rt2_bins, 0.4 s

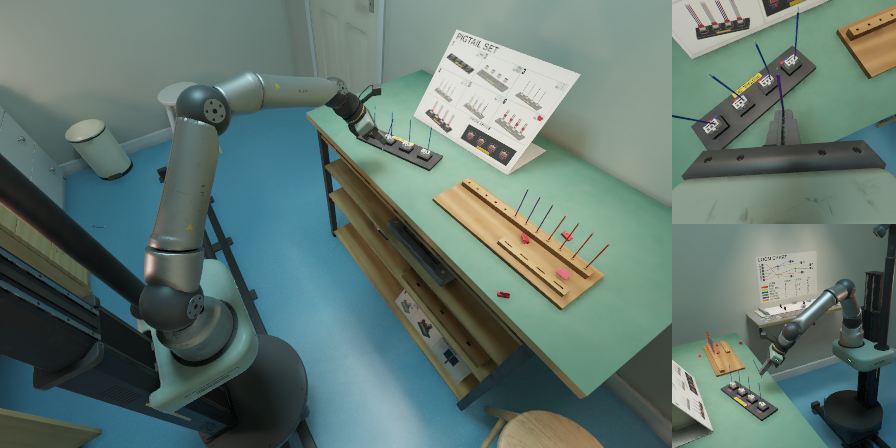R 720 236 95, 59 -22 -78, -33 -94 2, 2. Base. Camera 224 -435 697, 26 58 -77, 87 -49 -8

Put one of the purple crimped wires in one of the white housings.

0 141 201 125 120 100 116 255 128 128 128
